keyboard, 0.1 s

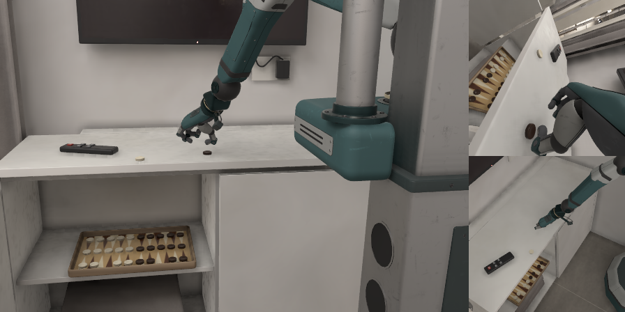R -99 328 1339, 16 86 49, -95 0 31, 24, tips 16 19 106, 16 74 107, 6 44 74. Camera 1091, 0 26 96, 100 -1 0

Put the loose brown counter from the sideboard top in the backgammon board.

> d6 w3 e1
